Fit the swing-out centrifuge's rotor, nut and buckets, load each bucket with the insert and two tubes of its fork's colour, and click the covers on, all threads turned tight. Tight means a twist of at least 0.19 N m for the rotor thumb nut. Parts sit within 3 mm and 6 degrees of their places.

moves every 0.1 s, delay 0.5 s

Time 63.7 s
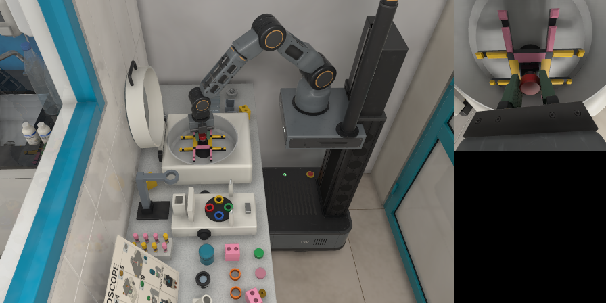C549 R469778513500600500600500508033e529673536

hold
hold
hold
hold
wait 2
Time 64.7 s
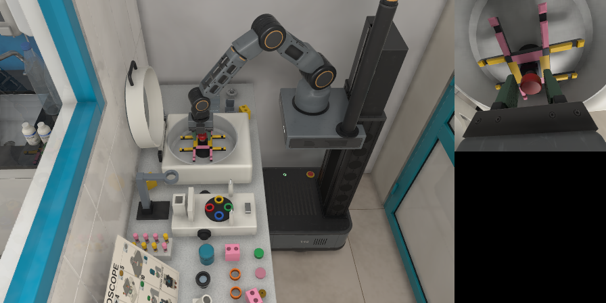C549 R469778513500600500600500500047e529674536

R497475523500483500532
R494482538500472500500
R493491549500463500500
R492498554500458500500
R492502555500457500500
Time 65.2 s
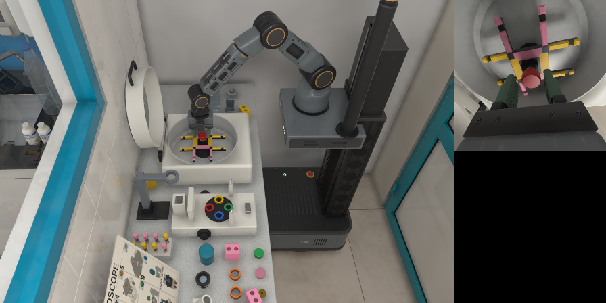C549 R469772515500600500600500506047e532670538

R492504555501458499500
R492505555501458500500
R492511554500458500500
R492519551500460500500
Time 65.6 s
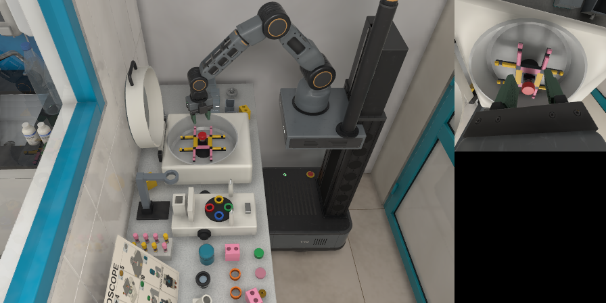C549 R466766534499600499585501553057e534667547

R494530541501467500500
R496537531501475500500
R497537518500485500500
R498532508500493500500
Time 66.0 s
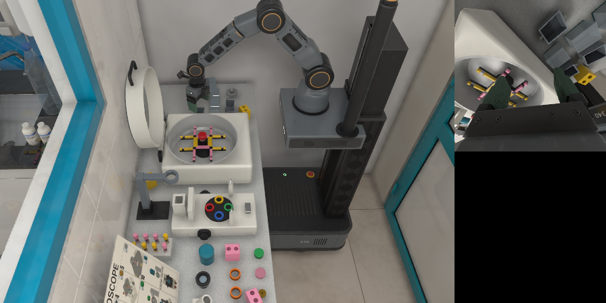C549 R463770560500600499532501595079e531669557

R500524502
R500515500
R500508500
hold
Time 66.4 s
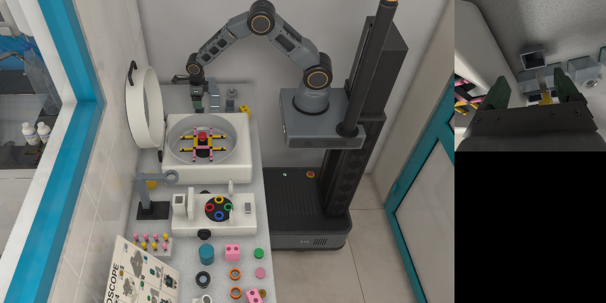C549 R461783572500600499502501600079e524677564

hold
hold
R500505500
R501511500500501501500
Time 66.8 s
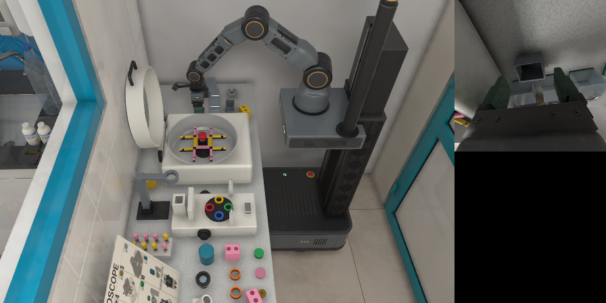C549 R461791572500600500500500600079e520681564

R500514500
R500514500500500500466
R500512500
R501511500
R500506500
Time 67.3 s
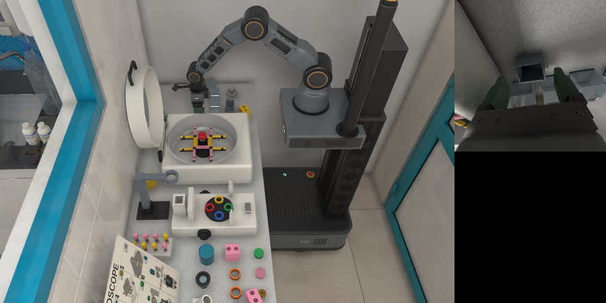C549 R461792572500600500500500600079e520682565

hold
hold
R500500500500500500490
R500500500500500500490
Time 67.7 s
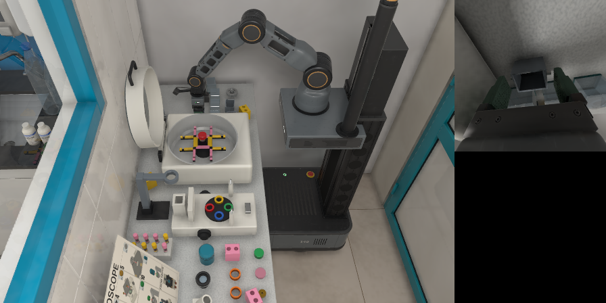C549 R461798572500600500500500600070e517686565

hold
hold
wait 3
R500491500
R500480500
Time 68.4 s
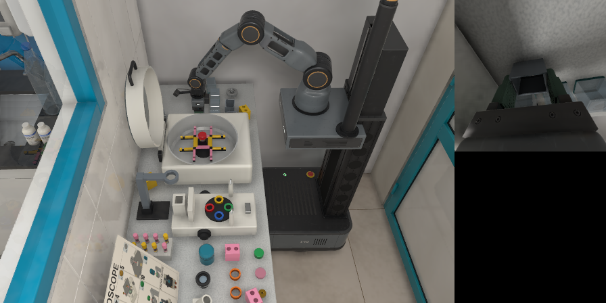C549 R461799572500600500500500600055e517686565

R500466500
R500457499500502500500
R501448494500508500500
R503445486500516500500
R505452475500528500500
R506462466500538500500
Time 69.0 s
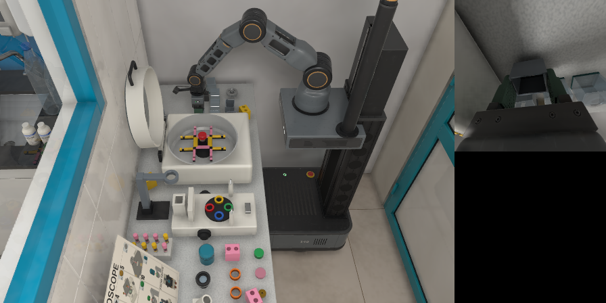C549 R461791572500600500500500600055e520681564

R508475462500543499500
R508485462500543500500
R507492462500544500500
R508497461500544500500
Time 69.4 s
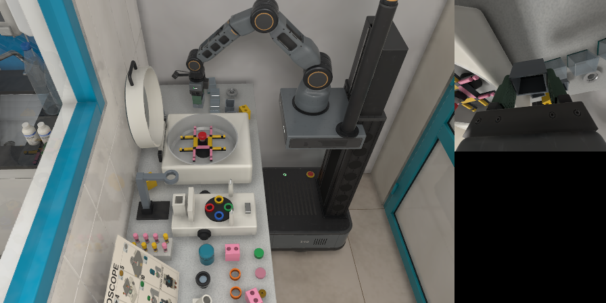C549 R462770566499600500524500597055e530669560

R508503463500542500500
R507510466500540500500
R505518473500532500500
R504523482500522500500
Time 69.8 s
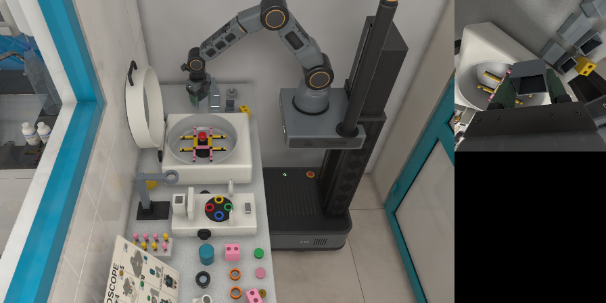C549 R465762550500600501577500564055e536665553

R503522491499512500500
R501515497
R500508499
hold
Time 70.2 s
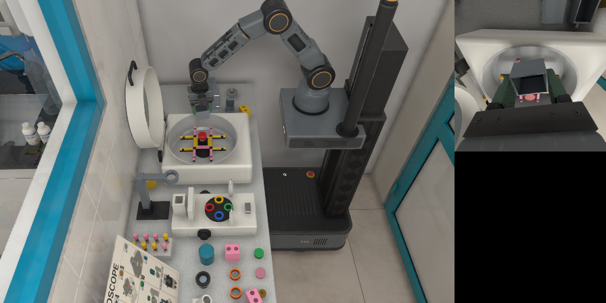C549 R468766536500600501599500513055e535666547

hold
hold
R499502501500500501500
R498505500
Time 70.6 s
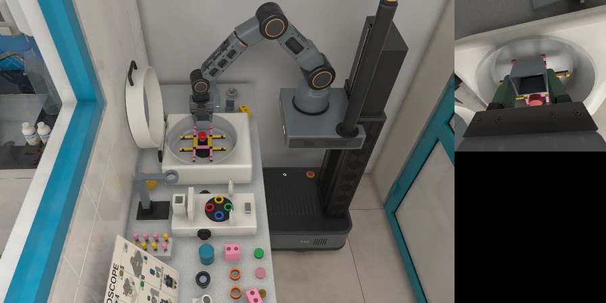C549 R469773533501600500600499502055e532669546

R499507500
R499509500500499500500
R500511500
R500512500
R500513500
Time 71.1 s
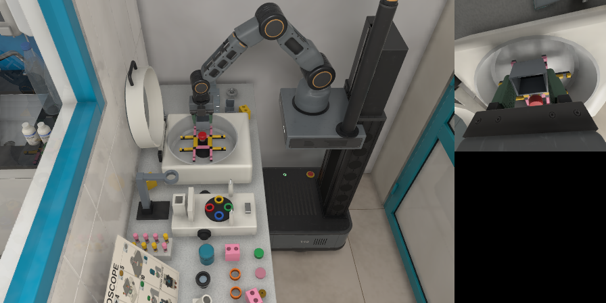C549 R468775533500600500600500502055e531669546

R500513500
R500511501
R501509501
hold
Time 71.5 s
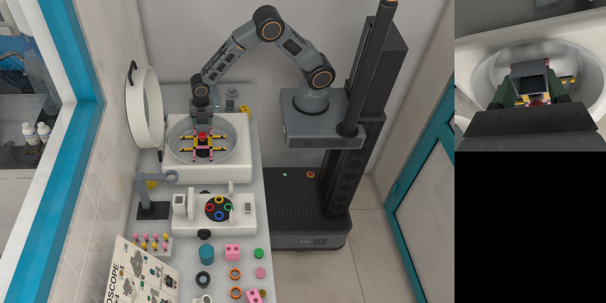C549 R468779533500600500600500503055e529671545

R500501500
hold
hold
R500500500500500500514
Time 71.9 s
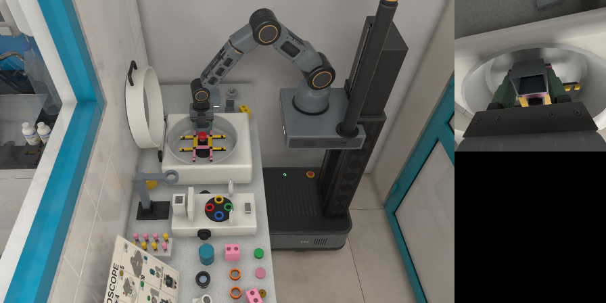C549 R468784533500600500600500503055e527674545

hold
hold
hold
hold
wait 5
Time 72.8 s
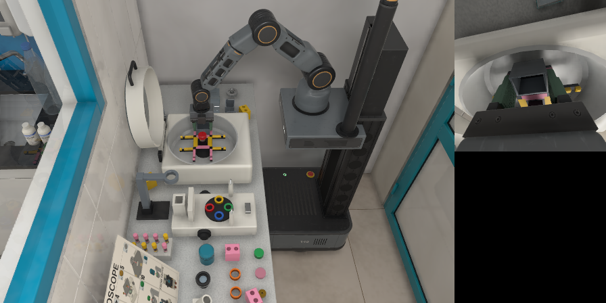C549 R468784533500600500600500503055e526674545

hold
hold
R500499500
R500490500
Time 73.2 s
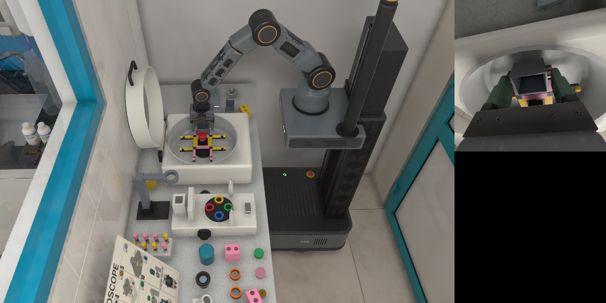C549 R468784533500600500600500503069e526674545

R501480501500500500487
R505469509
R510464521500501500500
R518473537500502500500
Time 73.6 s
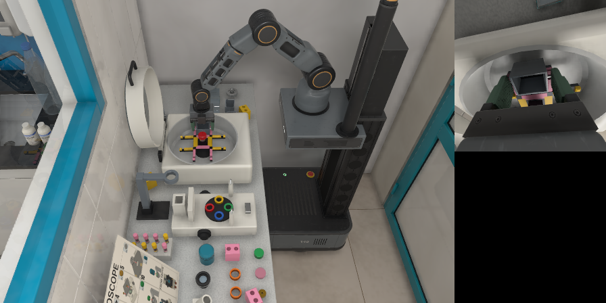C549 R468784533500600500600500503069e527674545

R526488550500502500500
R529501556500502500500
R529508556500502499500
R529512556500503499500
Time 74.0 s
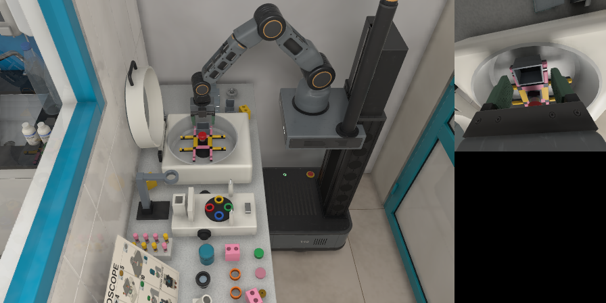C549 R470772537499600500600501503068e534667548

R529515556
R527520552500502500500
R524526546500502500500
R518532533
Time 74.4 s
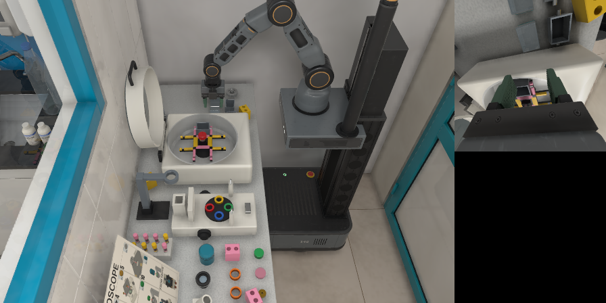C549 R482771559499600500600501500056e542661557

R511533521501501500500
R505527509
R501519503
R500510501
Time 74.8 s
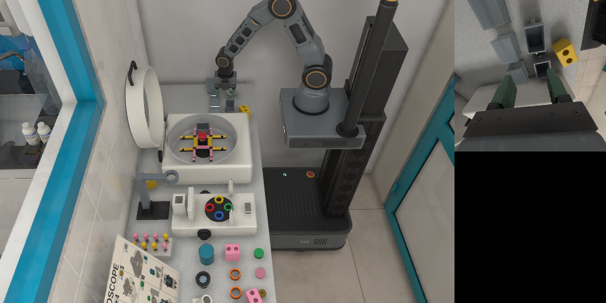C549 R494779581499600499600501496056e543661567

hold
hold
hold
R500504500
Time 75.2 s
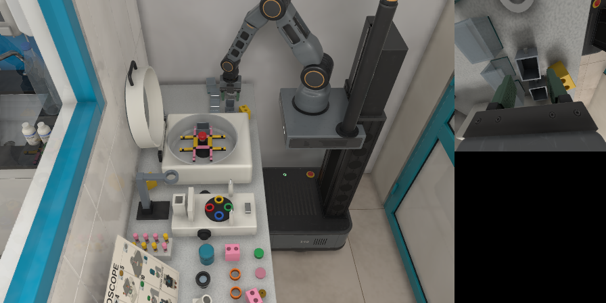C549 R497790586499600499600501495056e537667573

R499509500500501499500
R499511501
R499511501
R499512500
R499513500500501500476
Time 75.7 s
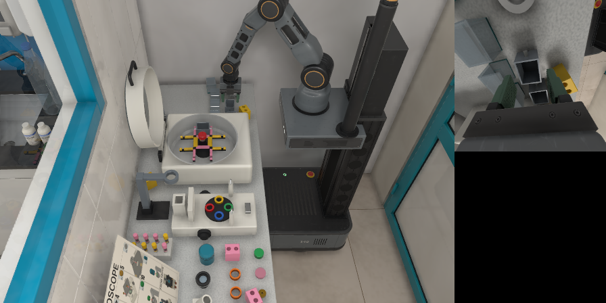C549 R497791587499600500600501495056e536668573

R500512500
R501510500
R500506500
hold
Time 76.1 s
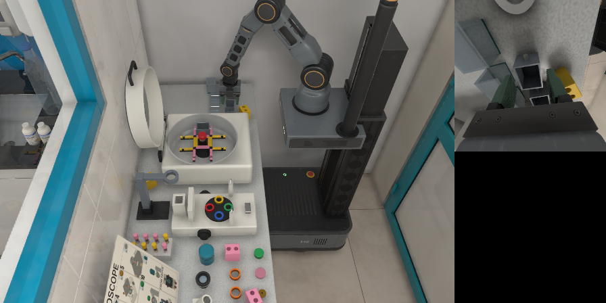C549 R497796587500600500600500494056e532671574

hold
R500500500500500500490
R500500500500500500490
R500500500500500500490
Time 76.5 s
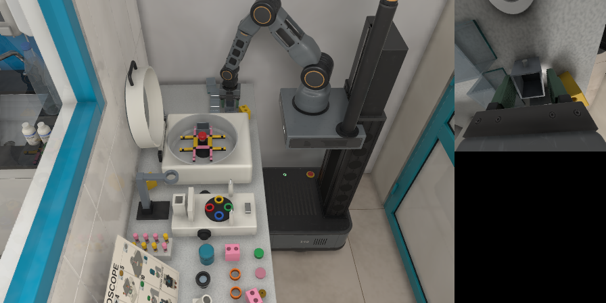C549 R497801587500600500600500494053e529674575

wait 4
R500491500
R500479500
R500465500
R500454498
R499446491
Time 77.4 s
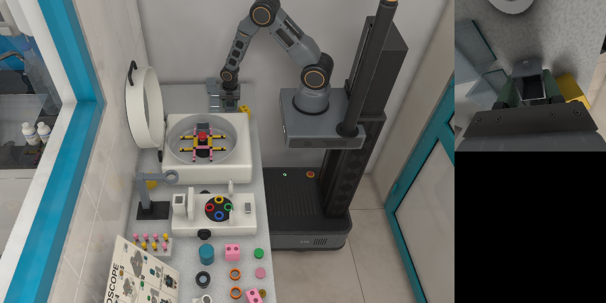C549 R496801587500600500600500494044e529674575

R498445481500499500500
R497453465500498500500
R496465452500498499500
R495478443500498499500
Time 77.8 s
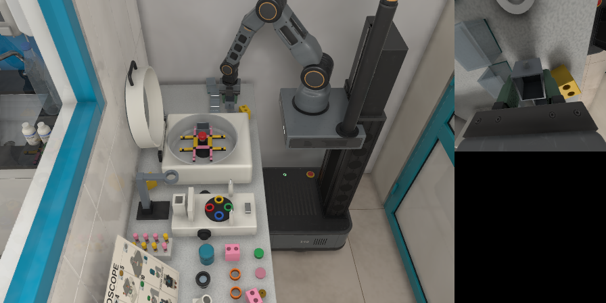C549 R496787587500600500600500494044e538665572

R494488439500498500500
R494494437500498500500
R494496436499498500500
R494496435499497500500
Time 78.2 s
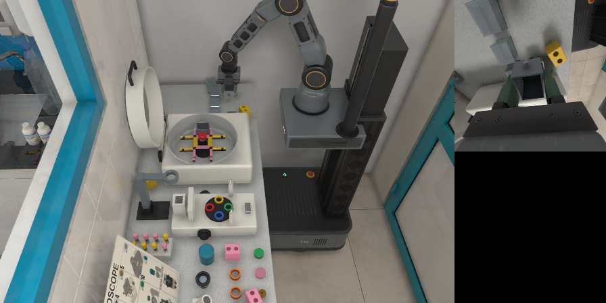C549 R495767573500600500600500496044e552656562

R494498437
R494504439499498500500
R495511443499498500500
R496520457500498500500
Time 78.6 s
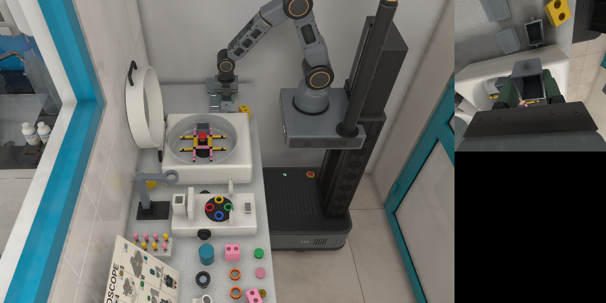C549 R492763547500600501600500498044e553655552

R497526472
R498524486
R499518495
R500509499
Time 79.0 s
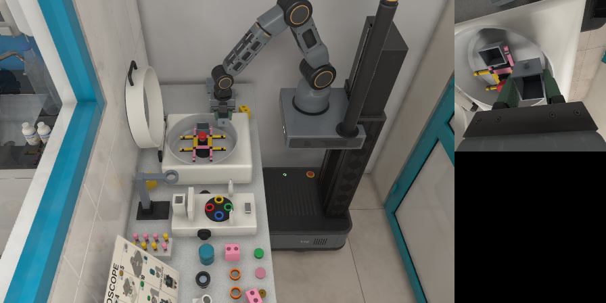C549 R490765521500600500600500502044e548658543

hold
hold
hold
R500502501499500500500
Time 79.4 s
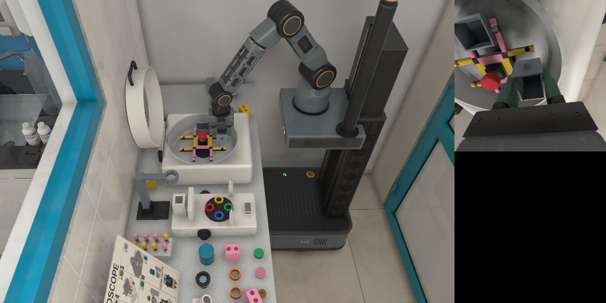C549 R489774514500600501600500503044e542663537

R501505501498500500500
R501506501498500501500
R500506501
R501507501
R500509501
R500511500
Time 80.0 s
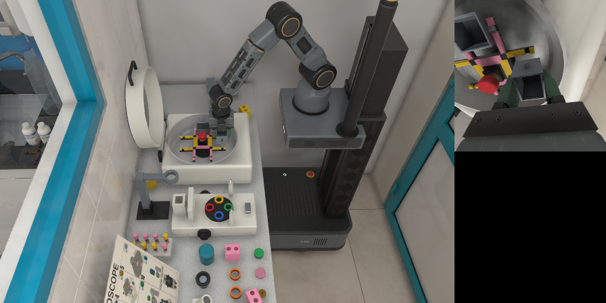C549 R489775514500600500600500503044e541664537

R500513500
R500513500
R501511500
R500509500
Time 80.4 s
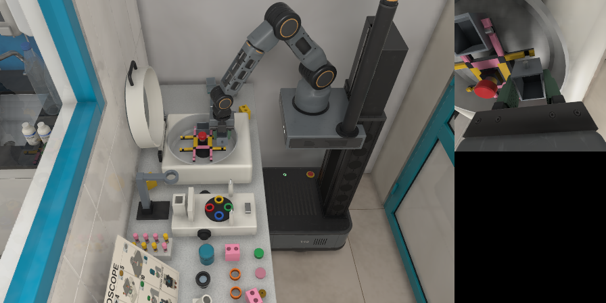C549 R489778514499600498600501503044e539665537

R500507500
R500504500
hold
hold
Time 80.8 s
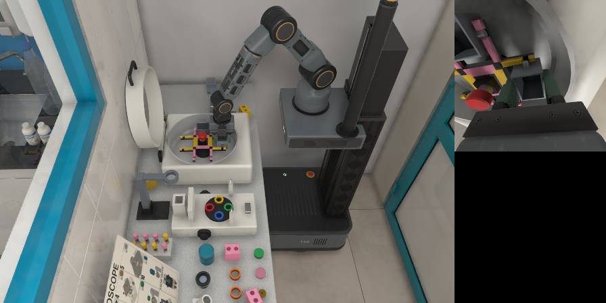C549 R489784514499600498600501503044e536667536

R500501500499500500513
hold
hold
hold
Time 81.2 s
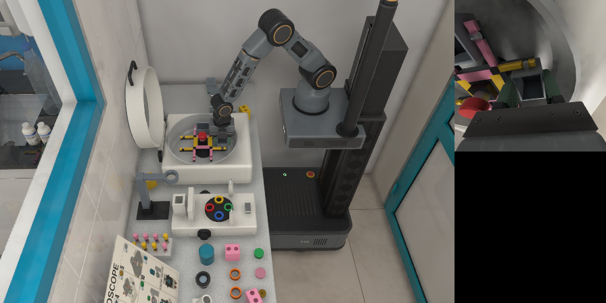C549 R489786514499600499600501503044e535668535

hold
hold
hold
R500491500
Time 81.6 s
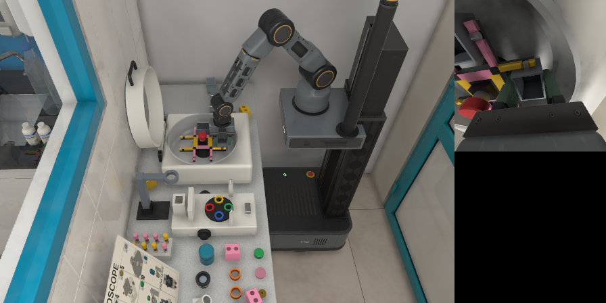C549 R489786514499600498600501503053e535669535

R500480501500499500500
R498468505500497500500
R494462512500494501509
R485464527500487504500
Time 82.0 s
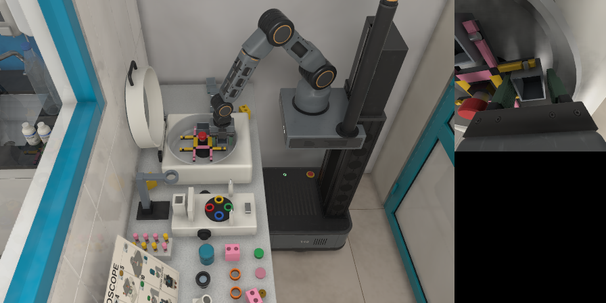C549 R489786514499600498600501503057e535669535

R477472542501480506500
R473484551502476506500
R471494553502475507500
R468499552503474508500
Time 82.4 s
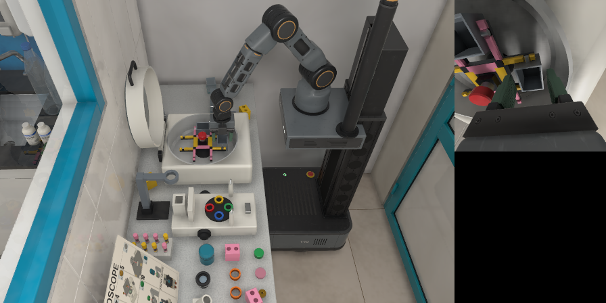C549 R488777515499600498600501506057e542663539

R464501551504472508500
R458502546505471508500
R452502541506471509500
R446502534507471509500
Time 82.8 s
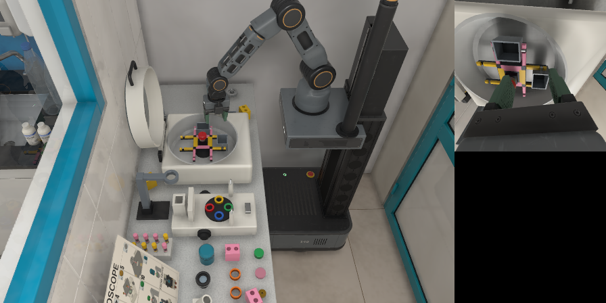C549 R479766534491600498593509535066e544660549

R442502527508472509500
R439502518508473508500
R438502512508474508500
R437507509509474508500
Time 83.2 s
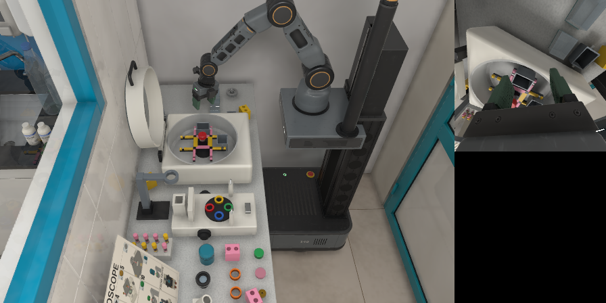C549 R464766555481598498570515569066e537664557

R440514507509476508500
R448527505508480507500
R460537503506485506500
R475540501504491504500
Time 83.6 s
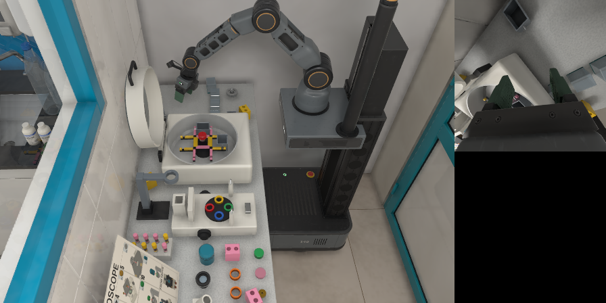C549 R439767566470595498535512593066e524676561

R488536500502495502500
R496527499
R499518499
R500510499
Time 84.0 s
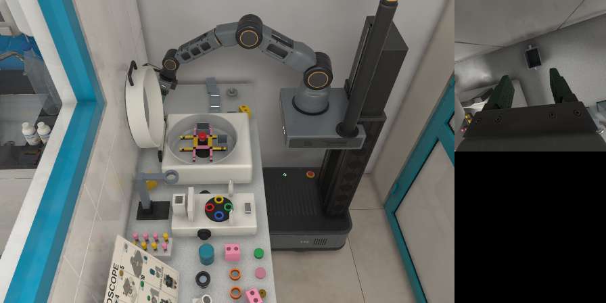C549 R415776570461592499500501600066e511697563

hold
hold
hold
R500506500
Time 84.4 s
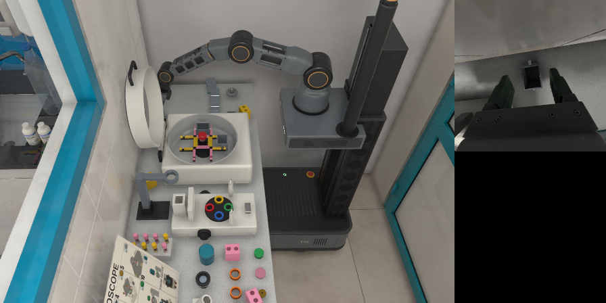C549 R411787570460592499496499600066e508707563

R500512500499500501500
R500516500
R500516500500501500466
R500515500
R500513499500500500500
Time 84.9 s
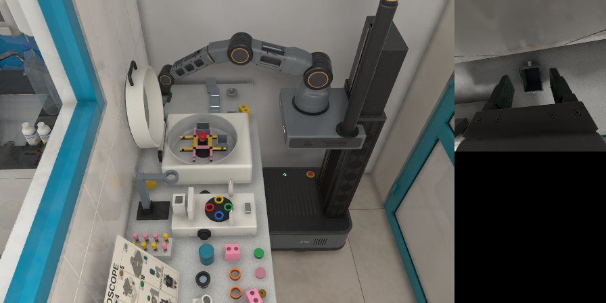C549 R411789570460591499496500600066e507708563

R500508500
hold
hold
R501500500500500500490
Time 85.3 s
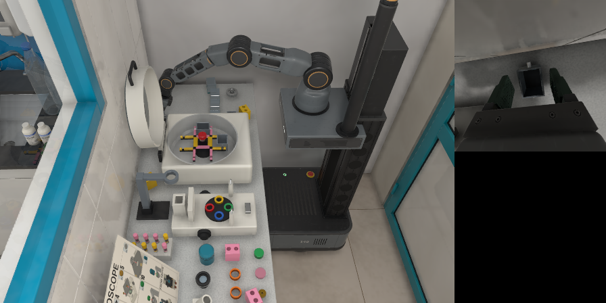C549 R411797570459591499497500600064e506712563

R501500500500500500490
R500500500500500500490
hold
hold
